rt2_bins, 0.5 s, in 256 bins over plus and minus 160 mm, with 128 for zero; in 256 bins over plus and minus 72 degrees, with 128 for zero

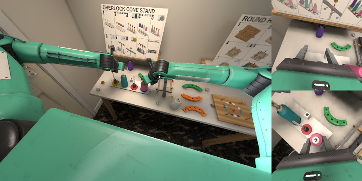R 549 68 103, 29 36 -89, 77 -64 -1, 44. L 609 268 144, 70 -2 -71, -2 -100 0, 65. Base. Camera 126 21 588, 56 16 -81, 27 -96 0

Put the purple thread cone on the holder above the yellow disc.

0 127 127 137 128 127 128 110 180 125 92 127 114 115 104 128 128 128
